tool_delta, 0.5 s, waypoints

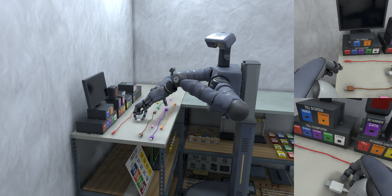R -52 615 1602, -12 87 -49, -97 1 24, 18, tips 15 23 124, 15 70 125, 6 44 74, -10 40 66, -22 39 60. L 44 436 1338, -5 86 50, 100 0 9, 96, tips 15 12 123, 21 -106 124, 4 -106 125, -13 -107 122, -28 -104 102. Base. Camera 636, 0 29 96, 100 0 0

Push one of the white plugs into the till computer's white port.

R498500507500500500494t500504500i500496500m500499500r500500500l500500500 B500500500
